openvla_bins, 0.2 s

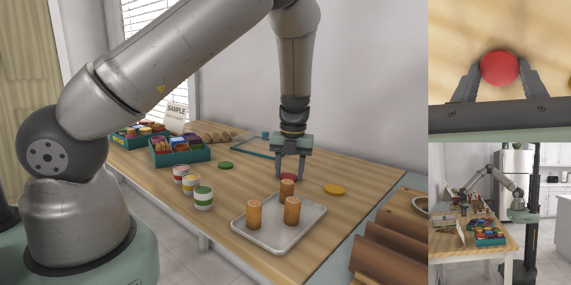R 214 92 746, 1 95 32, 92 11 -37, 49. Base. Camera 339, -1 -95 -31

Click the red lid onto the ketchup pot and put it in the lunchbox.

125 112 123 128 128 128 92 128 128 128
